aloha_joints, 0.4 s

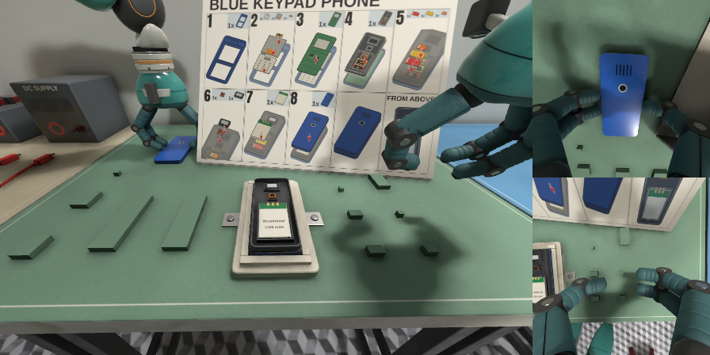R joints 103 59 -93 128 -109 65 -11, 418 -95 77, 31 12 -94, 30 -95 -2, 36, tips 0 -27 130, 12 26 131, -12 26 131. L joints 96 69 -103 90 -78 63 -37, 504 322 6, -1 0 -100, 29 -96 0, 52, tips 0 35 132, 12 -34 133, -12 -34 133. Torso joints 470. Base. Head 17 34. Camera 192 25 188, 79 24 -56, 29 -96 0
[1.681, 1.208, -1.798, 1.565, -1.370, 1.099, -0.642, 0.41, 0.000, 0.035, 0.132, 0.012, -0.034, 0.133, -0.012, -0.034, 0.133, 1.797, 1.035, -1.615, 2.227, -1.900, 1.135, -0.199, 0.28, 0.000, -0.027, 0.130, 0.012, 0.026, 0.131, -0.012, 0.026, 0.131, 0.470, 0.000, 0.000, 0.000, 0.291, 0.599]

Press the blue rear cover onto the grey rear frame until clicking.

[1.680, 1.208, -1.799, 1.567, -1.372, 1.097, -0.640, 0.36, 0.000, 0.029, 0.129, 0.012, -0.029, 0.130, -0.012, -0.029, 0.130, 1.797, 1.035, -1.615, 2.228, -1.901, 1.135, -0.199, 0.29, 0.000, -0.027, 0.129, 0.012, 0.026, 0.131, -0.012, 0.026, 0.131, 0.470, 0.000, 0.000, 0.000, 0.290, 0.599]
